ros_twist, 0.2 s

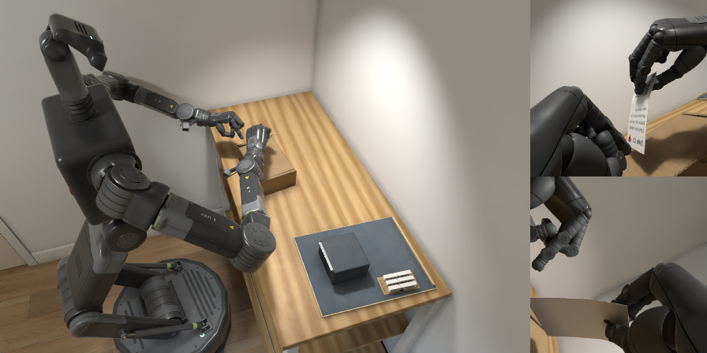R 516 31 182, 75 42 -51, 7 71 70, 0, tips 15 42 124, 23 53 125, 6 52 125, -10 43 56, -22 42 51. L 466 124 134, 44 -60 -67, -66 29 -70, 0, tips 21 -44 80, 17 -46 124, 6 -43 74, -10 -40 66, -23 -39 59. Base. Camera 22 -883 1048, 33 61 -72, 87 -49 -1

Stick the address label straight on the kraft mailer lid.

right_twist: {linear: {x: -0.003, y: -0.007, z: -0.056}, angular: {x: -0.04, y: -0.33, z: 0.17}}
right_gripper: {position: 0.000}
right_thumb: {thumb_x: 0.000, thumb_y: 0.000, thumb_z: 0.000}
right_index: {index_x: 0.000, index_y: 0.000, index_z: 0.000}
right_middle: {middle_x: 0.000, middle_y: 0.000, middle_z: 0.000}
right_ring: {ring_x: 0.000, ring_y: 0.000, ring_z: 0.000}
right_little: {little_x: 0.000, little_y: 0.000, little_z: 0.000}
left_twist: {linear: {x: 0.057, y: -0.053, z: -0.024}, angular: {x: 0.00, y: 0.00, z: 0.00}}
left_gripper: {position: 0.000}
left_thumb: {thumb_x: 0.000, thumb_y: 0.000, thumb_z: 0.000}
left_index: {index_x: 0.000, index_y: 0.000, index_z: 0.000}
left_middle: {middle_x: 0.000, middle_y: 0.000, middle_z: 0.000}
left_ring: {ring_x: 0.000, ring_y: 0.000, ring_z: 0.000}
left_little: {little_x: 0.000, little_y: 0.000, little_z: 0.000}
cmd_vel: {linear: {x: 0.000, y: 0.000}, angular: {z: 0.00}}
